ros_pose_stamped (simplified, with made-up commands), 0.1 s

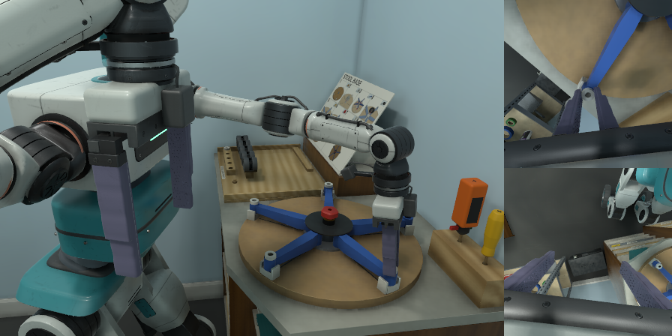R 300 -330 1122, 0 0 -100, 0 100 0, 128. L 624 18 864, 13 -4 -99, 26 97 0, 24. Base. Camera 481 -667 1350, -20 90 -39, 98 22 0
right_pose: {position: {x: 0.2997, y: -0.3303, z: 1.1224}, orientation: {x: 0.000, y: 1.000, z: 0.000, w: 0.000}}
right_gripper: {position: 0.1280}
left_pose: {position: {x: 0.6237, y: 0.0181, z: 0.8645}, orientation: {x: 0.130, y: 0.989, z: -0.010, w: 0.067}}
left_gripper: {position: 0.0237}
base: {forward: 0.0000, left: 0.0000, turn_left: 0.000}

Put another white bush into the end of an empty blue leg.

right_pose: {position: {x: 0.2999, y: -0.3304, z: 1.1224}, orientation: {x: 0.000, y: 1.000, z: 0.000, w: 0.000}}
left_pose: {position: {x: 0.6237, y: 0.0182, z: 0.8625}, orientation: {x: 0.130, y: 0.989, z: -0.011, w: 0.066}}
left_gripper: {position: 0.0347}
base: {forward: -0.0001, left: -0.0001, turn_left: 0.000}
